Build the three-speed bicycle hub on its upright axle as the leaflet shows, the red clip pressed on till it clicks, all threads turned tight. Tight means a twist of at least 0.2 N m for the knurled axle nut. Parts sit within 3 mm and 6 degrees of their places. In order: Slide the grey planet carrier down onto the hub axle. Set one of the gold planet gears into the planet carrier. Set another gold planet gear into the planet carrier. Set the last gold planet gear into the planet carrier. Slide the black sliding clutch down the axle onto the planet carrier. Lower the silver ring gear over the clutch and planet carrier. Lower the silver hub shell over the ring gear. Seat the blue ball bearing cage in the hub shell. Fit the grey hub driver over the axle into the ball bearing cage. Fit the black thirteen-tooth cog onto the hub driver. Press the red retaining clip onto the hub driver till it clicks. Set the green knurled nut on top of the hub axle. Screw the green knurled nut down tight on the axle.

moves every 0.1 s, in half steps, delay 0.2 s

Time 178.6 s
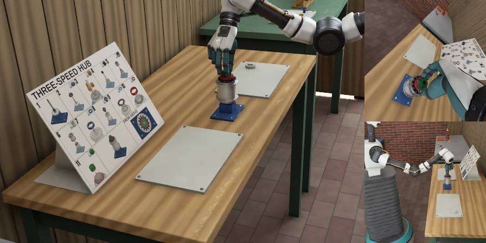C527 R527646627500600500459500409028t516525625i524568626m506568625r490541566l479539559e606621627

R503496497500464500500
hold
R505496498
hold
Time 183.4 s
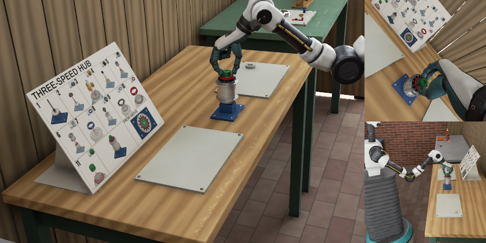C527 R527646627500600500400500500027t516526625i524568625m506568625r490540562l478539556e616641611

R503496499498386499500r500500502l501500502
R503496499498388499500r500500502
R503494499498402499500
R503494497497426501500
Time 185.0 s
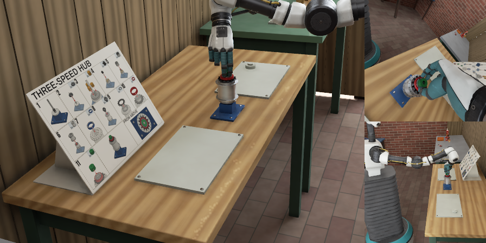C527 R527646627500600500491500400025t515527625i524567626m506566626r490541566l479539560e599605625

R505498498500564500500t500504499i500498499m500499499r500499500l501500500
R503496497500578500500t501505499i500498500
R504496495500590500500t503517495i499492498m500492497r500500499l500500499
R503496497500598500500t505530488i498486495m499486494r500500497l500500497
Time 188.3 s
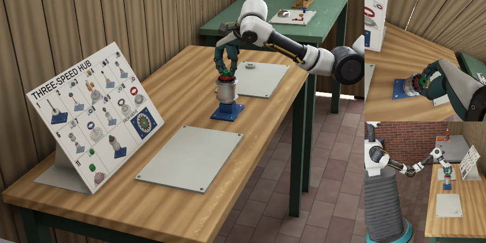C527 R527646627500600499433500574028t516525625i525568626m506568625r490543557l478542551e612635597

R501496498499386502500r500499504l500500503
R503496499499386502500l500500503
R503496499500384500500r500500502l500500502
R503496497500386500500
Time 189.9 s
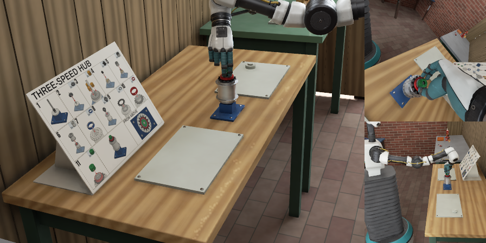C527 R527645627500600499493500400028t515525625i524569626m506568625r490540566l479539559e599605624

hold
R503498497500502500500t500503499i500498499m500499499
R503498497500504500500t502521494i499489497m500491497r500500499l500500499
R504498499500514500500t500505500i500496500m500497500r499500500l500500501
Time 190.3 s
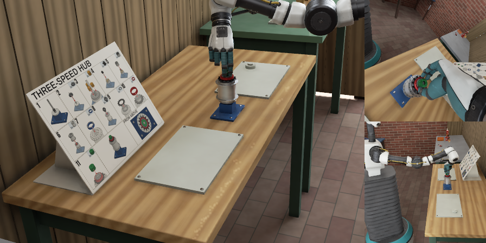C527 R527645627500600500493500400028t515525625i524569626m506568625r490540566l479539559e599605624

R503498497500532500500t502525491i499490497m499490496r500501499l500500499
R504498495500550500500t506544476i497479492m499480490r500500497l500500497
R504498495500568500500t509551466i496474488m499476486l501500497
R504496495499580502500t508546471i496477489m499478488r500500497l501501497
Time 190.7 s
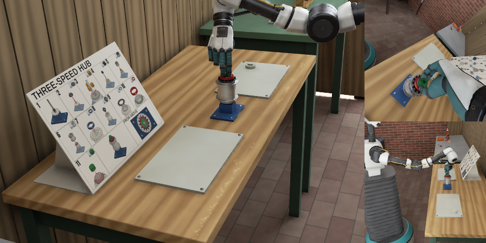C527 R527646627500600500478500403018t515531624i524563625m506564624r490540565l479539559e601611626

R502496494500592500500t508544475i496478491m499477489r500500497l501501498
R502496494500600500500t507538481i498481493m499481492l500500498
R502496494500608500500t506532486i501484495m497485494r500500497l500500498
R502498494500610500500t506525490i498489496m498488495l500500498
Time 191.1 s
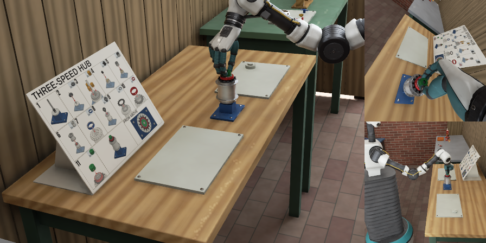C527 R527646627500600500428500430017t513531624i523563625m508564624r490540561l479540555e611629627

R501498496500610500500t507517495i498493498m499492497r500501497l500501498
R501498496500610500500t506511497i498496499m500494498l500501498
R501496496500612500500t505508498i498496499m499496499
R503498497501612498500t505509498m499495499r499501499l500501499
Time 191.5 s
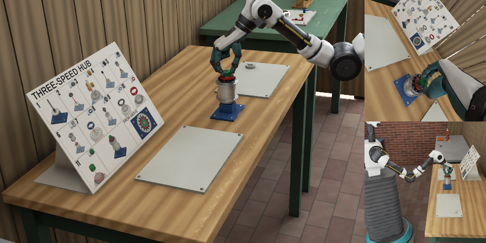C527 R527646627500600499400500499018t514531624i524563625m506565625r490540558l479540552e616640617

R503498497503610499500t505514496i499493498m500493497
R503498497503610497500t506522492i498489496m500489495r499502500
R503498499501610498500t506526490i498486495m500486494r500502500
R503496499501610498500t506528489i497485495m499485494r500501499
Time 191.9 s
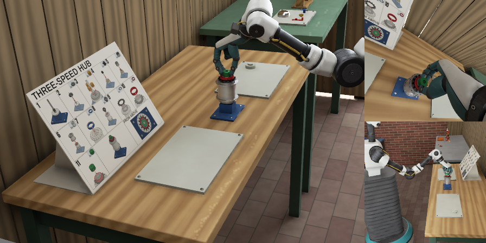C527 R527646627499600499428500569018t515531624i524564625m506565625r490541557l478541551e614639601

R504496499503604499500t507530487i497484494m499484493
R505496498503594499500t509529488i497485495m499485493
R507496498501586498500t511526490i497488496m499486494
R507496498499562497500t513523491i497489496m499487494
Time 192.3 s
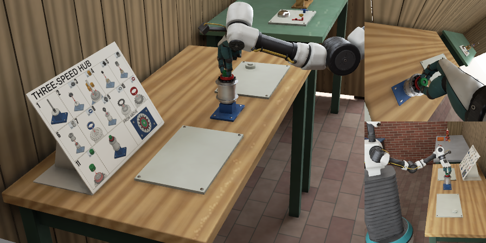C527 R527646627499600500492500600017t511532623i524562625m506565625r490543556l478542551e606627594

R504494499500532500500t513520493i497490496m500490496
R504496499500510500500t512517495i497491497m500493498
Rt509516495m500494498
Rt508516495
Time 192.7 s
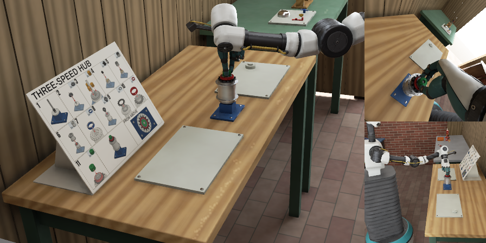C527 R527646627500600500527500596017t514531624i524564625m506563624r490543556l478542551e599613595

R503496499t507516495m500495498
Rt506517495i499489497
Rt503508498i499495499m500498500
R501494498t500499500i500501500m500501500
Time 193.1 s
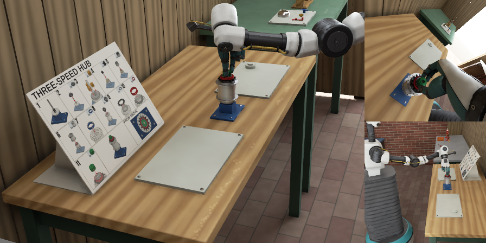C527 R528646627500600500528500596018t516530624i523565625m505561624r490543556l478541551e599613595

Rt500498500i500502500m500503500
Rt500496500i500504500m500504500
Rt500488500i500512500m500512501r500499502l500499501
Rt500480500i500517500m500521501r500499504l500499503
Rt500485500m501517501r500497505l501497504
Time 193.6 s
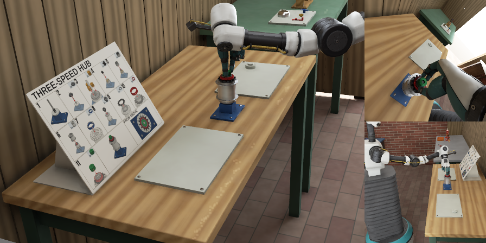C527 R527646627500600500528500596026t515526624i523569625m505565624r490543556l478541551e599613595

Rr500499506l501499505
hold
Rr500501503l500500502
R503496499r500500502l500500502
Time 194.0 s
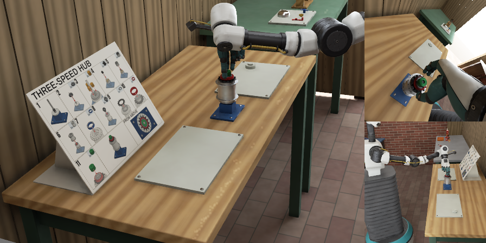C527 R527646627500600500528500596059t515510624i523584625m506584625r490540563l479539556e599613595

Rr500500502
Rl500500502
hold
R503486499501496503500
R505470498501492504500
R508462496502488507500
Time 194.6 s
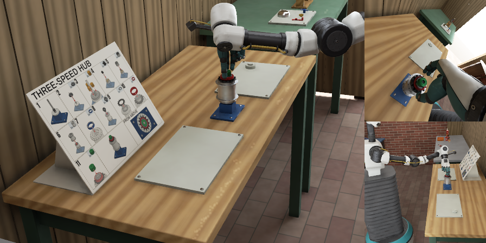C527 R527645627500600500528500596060t515509624i523584625m506584625r490541566l478539559e599612595

R513460494501486509500
R521466490502482511500
R530468488502478513500
R540474485501474515500
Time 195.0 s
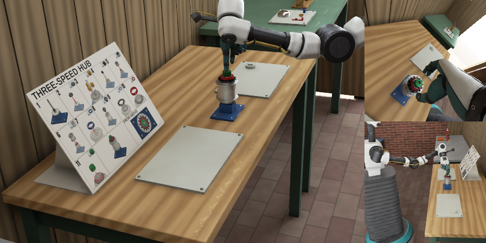C527 R528639626494600500519501598060t515509624i523584625m506584625r490541566l478539560e601617594

R542472483500472517500
R542472483500472517500
R540472485501474515500
R535476487502478513500
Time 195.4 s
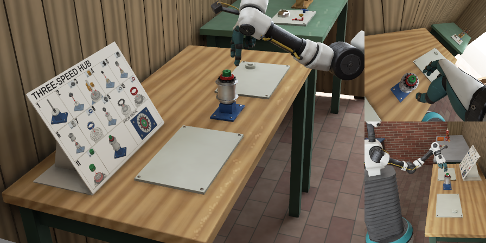C527 R535633623483599499500501600060t515509624i523584625m506584625r490541566l478539560e608629591

R527480491500482511500
R515488493500488506500
R508494495
hold
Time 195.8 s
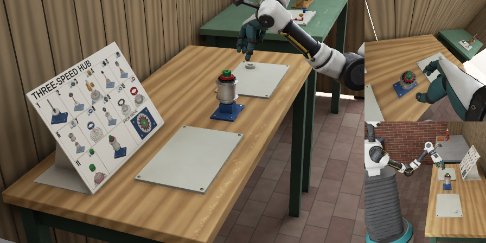C527 R541629621475597496485500599060t515509624i523584625m506584625r490541566l478539560e614636587

hold
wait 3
R500496500
hold
hold
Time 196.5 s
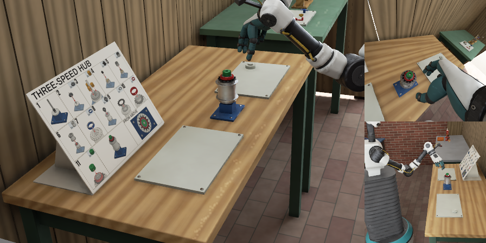C527 R541629621475597496484500599060t515509624i523584625m506584625r490541566l478539560e615637587

hold
hold
hold
hold
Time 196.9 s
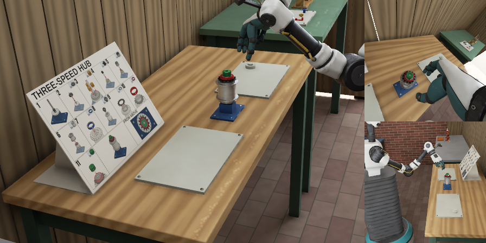C527 R541629621475597496484500599060t515509624i523584625m506584625r490541566l478539560e615637587

hold
hold
hold
hold
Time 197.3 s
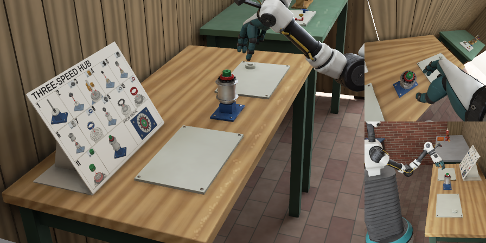C527 R541629621475597496484500599060t515509624i523584625m506584625r490541566l478539560e615637587

done
